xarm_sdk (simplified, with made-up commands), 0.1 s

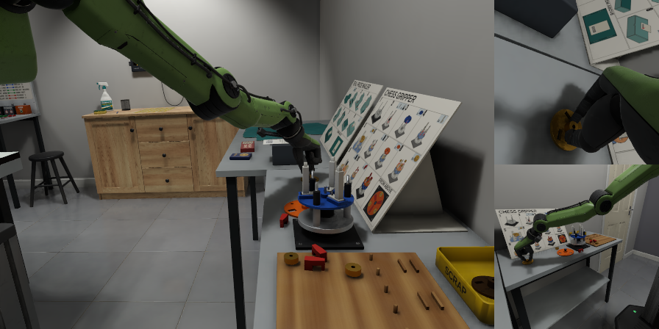R 611 -521 20, -10 -20 -97, 87 -49 1, 3, tips 15 32 124, 16 58 125, 6 44 66, -10 41 58. Base. Camera -428 -526 352, 94 18 -27, 17 -98 -5
arm.set_servo_cartesian([610.9, -520.7, 20.3, 179.6, 12.9, 60.3])
arm.set_gripper_position(30)
arm.move_thumb(14.8, 32.5, 124.1)
arm.move_index(15.9, 57.7, 125.1)
arm.move_middle(6.5, 44.0, 66.0)
arm.move_ring(-9.9, 41.4, 57.8)
base.move(0.0, 0.0, 0.0)

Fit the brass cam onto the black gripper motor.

arm.set_servo_cartesian([611.0, -521.8, 20.9, 179.4, 8.3, 53.2])
arm.set_gripper_position(0)
arm.move_thumb(16.0, 41.4, 121.8)
arm.move_index(17.1, 49.7, 122.4)
arm.move_middle(6.4, 43.9, 64.0)
arm.move_ring(-9.8, 41.6, 57.4)
